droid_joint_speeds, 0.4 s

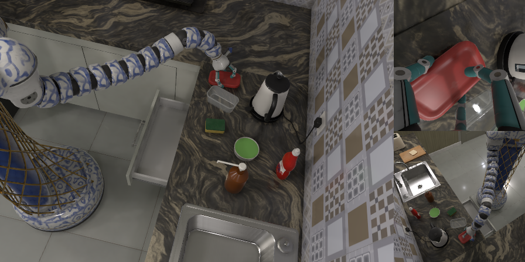R joints -12 26 6 7 -19 -28 103, 1046 -285 933, 37 -37 -85, -31 -91 26, 77, tips 0 -59 146, 17 10 141, -50 36 146. Torso joints 524. Camera 174 -1107 2254, 35 40 -85, 84 -54 9

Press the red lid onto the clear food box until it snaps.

[-0.01, 0.03, 0.04, 0.06, -0.02, -0.13, -0.05, 0.57, 0.000, 0.000, 0.000, 0.000, 0.000, 0.000, 0.000, 0.000, 0.000, 0.000]
